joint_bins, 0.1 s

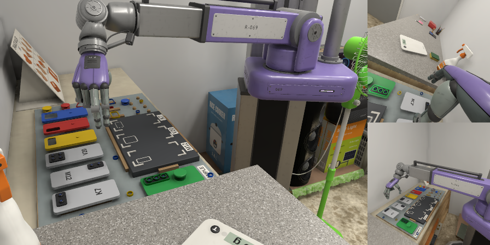R joints 60 96 152 35 -85 -73, 473 -501 226, 0 0 -100, 97 24 0, 84, tips 15 -2 122, 24 97 121, 6 98 123, -9 32 79, -18 32 71. Torso joints 696. Base. Camera 1094 -257 526, -89 -8 -45, -9 100 0

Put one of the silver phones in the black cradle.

127 122 137 129 129 119 230 128 128 128 128 128 128 128 128 128 128 128 128 128 128 128 128 128 128 128
